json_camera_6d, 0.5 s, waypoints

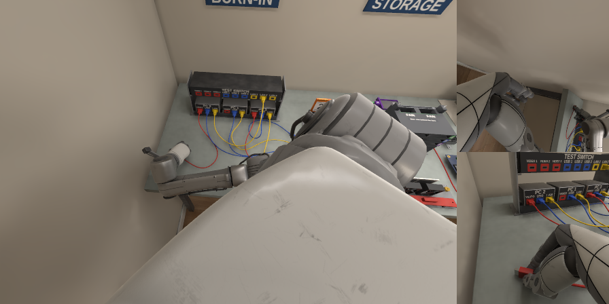R -242 1 864, -41 13 90, 66 -64 39, 0, tips 17 39 133, 18 59 135, 7 47 74, -11 44 65. L -269 473 531, 40 -85 34, 56 -6 -83, 104, tips 9 10 133, 25 -112 135, 6 -113 135, -11 -113 131. Base. Head -47 59. Camera 751, 0 -52 -85
{"right": {"position": [-0.242, 0.001, 0.864], "rotation": [-0.629, -0.759, -0.171, 0.663, -0.638, 0.393], "gripper": 0.000, "thumb": [0.017, 0.039, 0.133], "index": [0.018, 0.059, 0.135], "middle": [0.007, 0.047, 0.074], "ring": [-0.011, 0.044, 0.065]}, "left": {"position": [-0.269, 0.473, 0.531], "rotation": [-0.723, -0.523, -0.452, 0.561, -0.063, -0.825], "gripper": 0.104, "thumb": [0.009, 0.010, 0.133], "index": [0.025, -0.112, 0.135], "middle": [0.006, -0.113, 0.135], "ring": [-0.011, -0.113, 0.131]}, "base": [0.000, 0.000, 0.000], "head": [-0.814, 1.022]}

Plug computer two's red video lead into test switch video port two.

{"right": {"position": [-0.236, -0.021, 0.837], "rotation": [-0.628, -0.759, -0.169, 0.664, -0.637, 0.393], "gripper": 0.001, "thumb": [0.021, 0.075, 0.115], "index": [0.025, 0.025, 0.115], "middle": [0.007, 0.048, 0.068], "ring": [-0.012, 0.046, 0.060]}, "left": {"position": [-0.269, 0.473, 0.531], "rotation": [-0.723, -0.523, -0.452, 0.561, -0.063, -0.825], "gripper": 0.104, "thumb": [0.009, 0.010, 0.133], "index": [0.025, -0.112, 0.135], "middle": [0.006, -0.113, 0.135], "ring": [-0.011, -0.113, 0.131]}, "base": [0.000, 0.000, 0.000], "head": [-0.809, 1.021]}
